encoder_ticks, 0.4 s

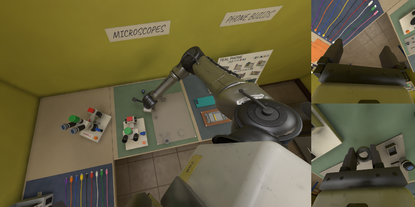R joints 61 40 -115 97 43 -46 49, 424 -210 839, 18 8 -98, 53 -84 3, 36. L joints 62 85 -74 136 80 -83 51, 325 375 1142, 0 0 -100, 0 -100 0, 94. Torso joints 523. Base. Head -50 69. Camera 196 -43 1646, 23 -28 -93, -77 -64 0
2738,2505,739,3148,2542,1525,2608,36,2749,3020,1207,3594,2955,1103,2625,94,523,0,0,2048,1479,2830

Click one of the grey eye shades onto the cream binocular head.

2811,2510,701,2972,2795,1677,2324,0,2750,3020,1208,3593,2955,1102,2624,94,522,0,0,2048,1480,2830
